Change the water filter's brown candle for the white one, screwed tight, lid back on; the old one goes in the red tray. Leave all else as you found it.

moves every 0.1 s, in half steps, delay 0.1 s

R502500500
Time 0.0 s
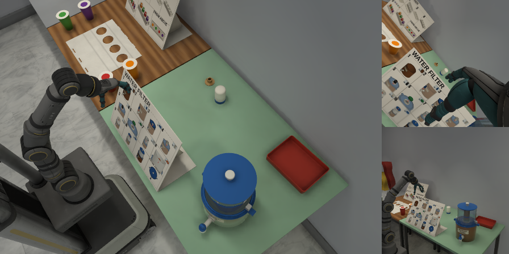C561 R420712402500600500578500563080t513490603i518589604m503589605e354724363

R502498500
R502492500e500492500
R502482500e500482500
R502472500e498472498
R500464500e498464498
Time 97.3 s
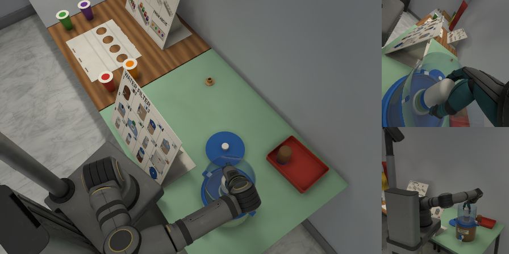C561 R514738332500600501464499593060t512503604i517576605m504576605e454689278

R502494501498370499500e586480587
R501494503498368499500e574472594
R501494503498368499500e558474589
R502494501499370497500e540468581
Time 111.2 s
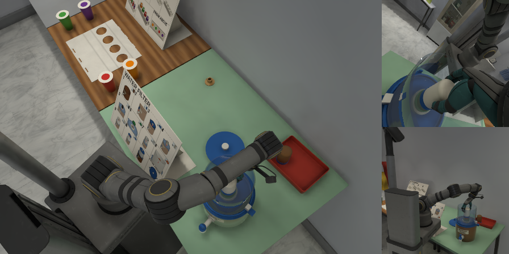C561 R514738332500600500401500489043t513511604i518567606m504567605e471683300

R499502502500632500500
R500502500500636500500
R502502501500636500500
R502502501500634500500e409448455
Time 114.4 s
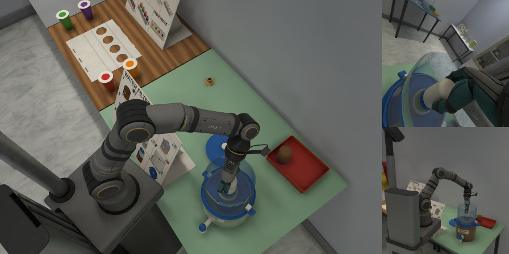C561 R514738332501600499432500427043t512511604i518567606m503567605e460661344

R497500503502576501500
R497500503502566501500
R499500504502558501500t505519497i498490498
R499500504502548501500
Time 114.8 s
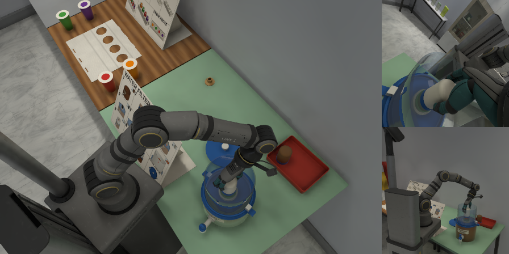C561 R514738332500600499406500466043t508511604i519566606m504567605e465665343

R499500504502530501500t508519497
hold
Rt511520497
hold
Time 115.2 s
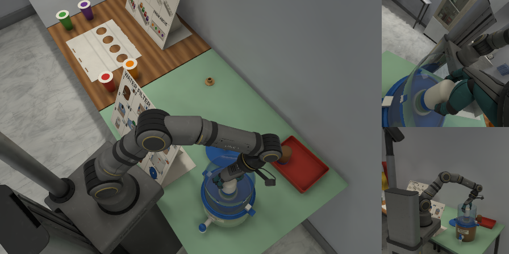C561 R514739331500600500402500482042t506511604i519565605m504567605e466666342

Rt513520497
Rt509513499i498494499m500495499
R498500506500502500500t502503500i500499500m500499500
Rt500499500i500501500m500501500
Rt500499500i500501500m500502500
Rt500499500i500502500m500503500
R501498503t500498500i500502500m500503500
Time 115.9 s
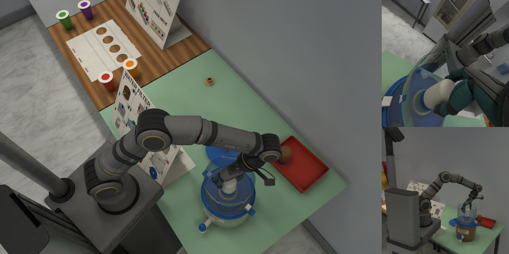C561 R514739332500600500401500483047t506508604i519568605m504569605e466666342

Rt501494500i500508500m500506500
Rt504494500i499507500
Rt505496501i499505500
Rt505499501
R500494500500494500500m499500500
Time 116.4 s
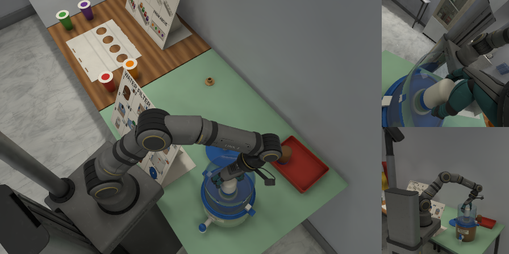C561 R514739332500600500401500483059t510503604i518575605m504574605e466666342

R500486500500472500500t502501500
R500474500500448500500
R499464502500424500500
R499456502500410500500e453462502
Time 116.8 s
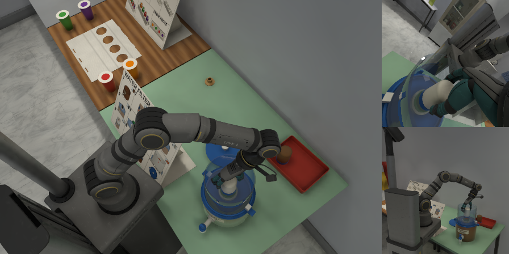C561 R514736332500600500407500463058t512504605i518575605m503574605e463663343

R499452502500402500500e443456495
R500450500498400499500
R499450502498400499500
R499452502498400499500
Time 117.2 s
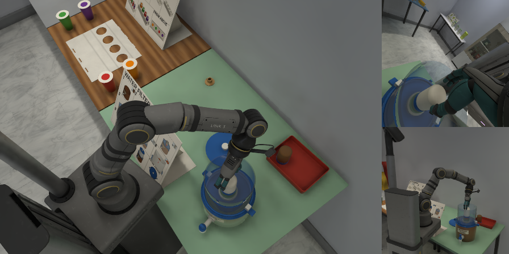C561 R514727332500600500446500416058t512504604i518575605m503574605e451655342

R499454502500404500500
R500458500500412500500
R502464501500430500500
R502474501500448500500
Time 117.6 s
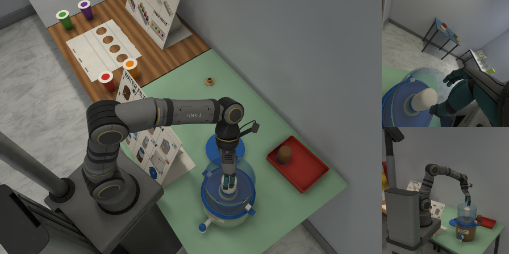C561 R514719332500600500503500400058t512504604i518575605m503574605e437648337

R502486501500472500500
hold
hold
hold
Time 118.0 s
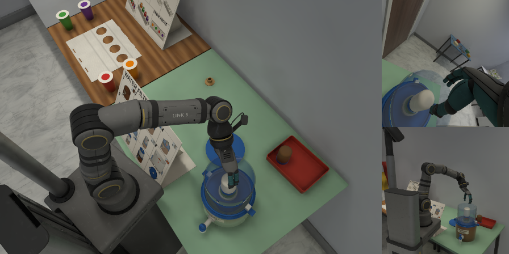C561 R514716332500600500520500402058t512504604i518575605m503574605e434647335

hold
hold
R500500534500490500500
R501502571500478500500
R501504613500464500500
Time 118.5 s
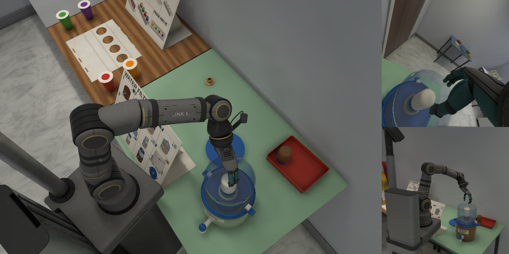C561 R514716338500600500525500403058t512504604i518575605m503574605e434647336

R503510633500456500500
R501528640500448500500
R502552637500446500500
R499582617500444500500
